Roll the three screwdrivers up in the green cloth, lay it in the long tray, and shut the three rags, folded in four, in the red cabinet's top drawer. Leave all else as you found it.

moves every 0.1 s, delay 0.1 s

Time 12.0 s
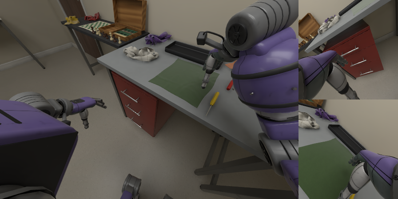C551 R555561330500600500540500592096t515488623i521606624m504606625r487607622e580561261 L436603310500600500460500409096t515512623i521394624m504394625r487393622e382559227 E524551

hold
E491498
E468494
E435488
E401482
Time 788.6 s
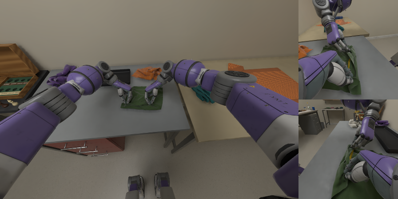C555 R504627334504586448402512513000t515551622i524560625m506553623r490543556e563558302 L465626336504588452402493480000t515462625i521450625m507452626r490457556e427563288 E495555

hold
hold
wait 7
R500501501 L500502501500499500500
R499502502501501500500 L500503501501499501500
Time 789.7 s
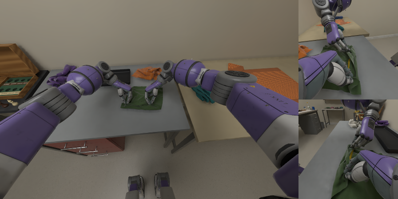C555 R504627335504586449402512513000t515551622i524560625m506553623r490543556e563558302 L465627335504588452402493480000t515462625i521450625m507452626r490457556e427563288 E495555

R499503502 L499503501502499501500
L499503502502498501500
R499502501501500499500 L499503502
R499502502 L500502501501499501500
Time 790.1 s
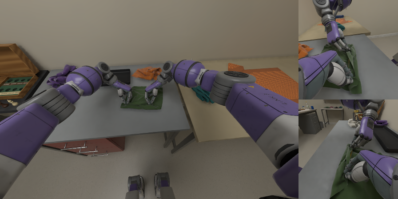C555 R504628335504586449402512514000t515551622i524560625m506553623r490543556e563558302 L465628336504589454403492478000t515462625i521450625m507452626r490457556e426564288 E495555

L500501501
R500501500
R500501500500501500500
hold
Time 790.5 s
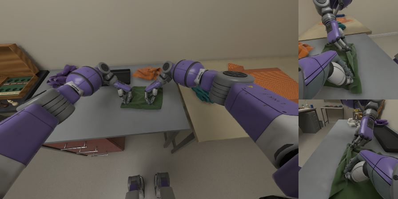C555 R503629336504587450402513514000t515551622i524560625m506553623r490543556e562558302 L465628337503589455403492477000t515462625i521450625m507452626r490457556e426564287 E495555

hold
hold
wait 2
Rt502515493i498490496m500495498r500500501 Lt503474489i499512495m498511493r500500501
R501499500t501500498i499497498m500503500r500499504 L499500500t502488495i501501499m499499498r500501504
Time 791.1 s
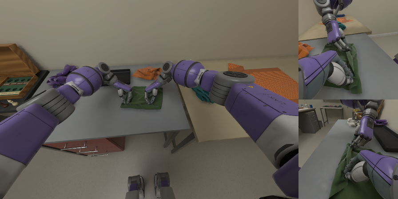C555 R503629336504587450402513515000t515551622i524560625m506553623r490543556e562558302 L465628337503589455403492477000t515462625i521450625m507452626r490457556e425564287 E495555

Rt500482502i500504500m501512502r500497507 Lt501505498i503488500m500488498r500503507
Rt500476502i500506500m501513502r500499506 Lt501512500i502484500m502481500r500501506
Rt499477503i500507501m501511502r500499506 Lt500515501i502484500m501482501r500501506
Rt500489501 Lt500509501i501492500m500491501
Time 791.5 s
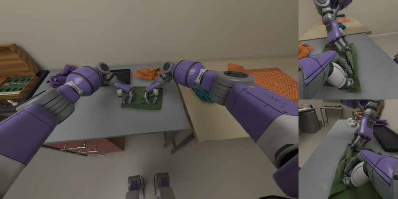C555 R504629336504587450402513515018t515532624i524565625m506564625r490541563e562558302 L464628337503589455403492477016t515469624i523437625m506438625r490459563e425564287 E495555

Rt500497500i500501500m500502500 Lt500503500
Rr500500501 Li500499500r500500501
hold
R501500500 L499500500i499500500
Li500501500
R502499500 L498499500
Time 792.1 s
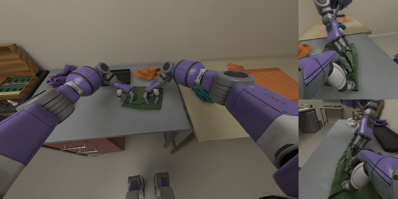C555 R504629336504587450402513515026t515526624i524567625m507568625r490540566e563558302 L464628337503589455403492477027t515474624i524432625m506432625r490460566e425564287 E495555

hold
L499499500
hold
hold
hold
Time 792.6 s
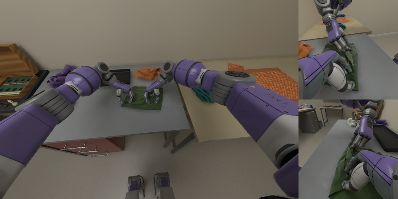C555 R504628336504587450402513515026t515526624i524567625m507568625r490540566e563558302 L464628337503589455403492477026t515474624i524433625m506432625r490460566e425564287 E495555

hold
hold
hold
hold
R501500500
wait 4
R500497501502500500500 L499497501502500500500
R500493502504500501500 L499494501503500500500
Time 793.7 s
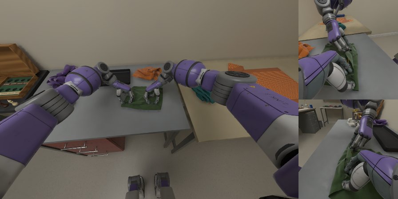C555 R504628336504587450402513515026t515526624i524567625m507568625r490540566e563558302 L464628337503589455403492477026t515474624i524433625m506432625r490460566e425564287 E495555

R502489502505500501500 L498491501504500500500
R503488501507500500500 L497489501506500500500e481495494
R505487500509500500500e523487498 L495487500508500500500
R507487498511500501500e527486496 L494487497509500501500
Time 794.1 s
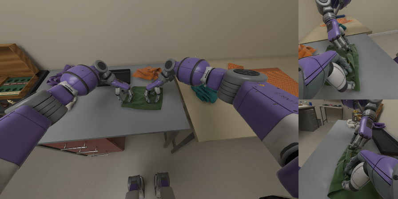C555 R505624337504590457402511516026t515526624i524567625m507568625r490540566e569555301 L463624337503592460403493476026t515474624i524433625m506432625r490460566e419563285 E495555

R510486497512500502500 L493487494511500501500
R513487495513500502500 L490487493512500501500
R516486493514500501500 L487486491512500500500
R518487492514500501500 L486487489512500500500
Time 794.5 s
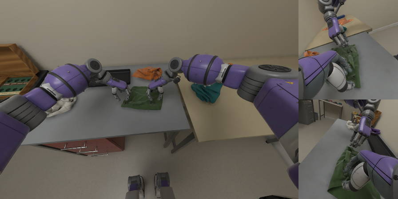C555 R509619336502596474402507517026t515526624i524567625m507568625r490540566e582550298 L460619336501597476403495476026t515474624i524433625m506432625r490460566e407561278 E495555

R517489493511500501500 L488489490510500500500
R514492494508500501500 L490492492507500501500
R507496496 L495496496503500500500
L498499499501500500500
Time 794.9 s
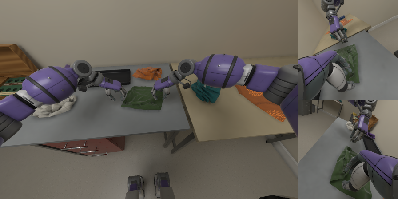C555 R516614334501600490402503518026t515526624i524567625m507568625r490540566e594546292 L454614333501600490403498475026t515474624i524433625m506432625r490460566e397559270 E495555

hold
hold
R501500500501500500500t500497500i500504500m500503500 L508501497501501500500t500503500i500496500m500497500
R501500501502500500500t500496500m500504500 L518501494502502500500t500504500i500495500m500496500
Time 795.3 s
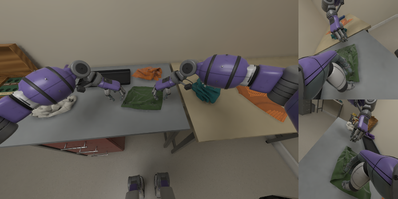C555 R516614333501600491402502518026t515526624i524567625m507568625r490540566e595546291 L454614332501600491403498475026t515474624i524433625m506432625r490460566e396559269 E495555

R502500502503500500500 L525503491502503500500
R503500503503500500500 L528505490503503500500
R503501505503500501500 L527507490503503500500
R503500506504500501500 L524508491504503500500
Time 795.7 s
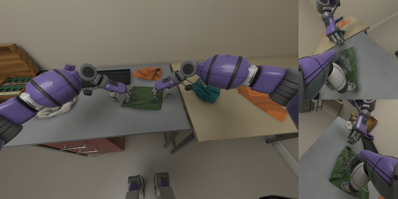C555 R517614334501600495402502518034t515523624i524571625m507571625r490540566e596545290 L463615329500600495402499478034t515478624i524428625m506428625r490460566e398561269 E495555

R504500507503500500500 L519509493503503500500
R504500508503500500500 L516511495503504500500
R504500510 L512514497502504500500
R505500512 L509517497501504500500
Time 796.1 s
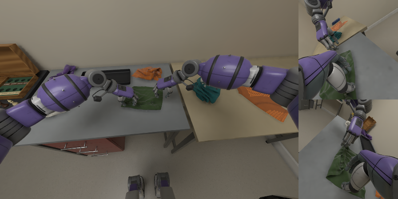C555 R519614338500600499402500518034t515522624i524571625m507572625r490540566e596546290 L472619327500600499401500483034t515478624i524428625m506428625r490460566e401564270 E495555

R505500513 L506515498500503500500
R505500513e496498505 L504510500500502500500
R504500511 L503504503e503499505
R503500509 L502502506500501500500
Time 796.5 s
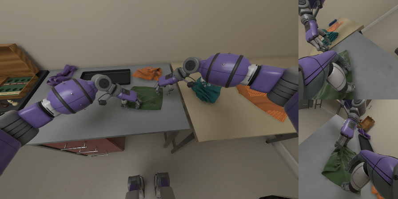C555 R521614343500600500402500518034t515522624i524571625m507572625r490540566e595546291 L475625326500600500401500488034t515478624i524428625m506428625r490460566e403567270 E495555

R502499508 L501499510
R502501508 L500501511
R502500508 L500500513
R502500507 L499500514
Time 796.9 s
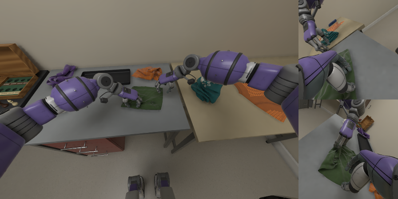C555 R522614346500600500402500518034t515522624i524571625m507572625r490540566e593546292 L475625329500600500401500489034t515478624i524428625m506428625r490460566e406566273 E495555

R502500506 L500499514
R501500507 L500500514
R500500507 L500501512
R499501508 L500502511500499500500
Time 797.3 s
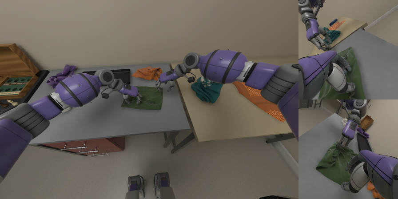C555 R523614349500600500402500518034t515522624i524571625m507572625r490540566e592546293 L475625335500600500401500489034t515478624i524428625m506428625r490460566e409566276 E495555

R499501508 L500503510500498500500
R499502508 L500504510
R500502508 L500504511501498500500
R499503508 L501503511
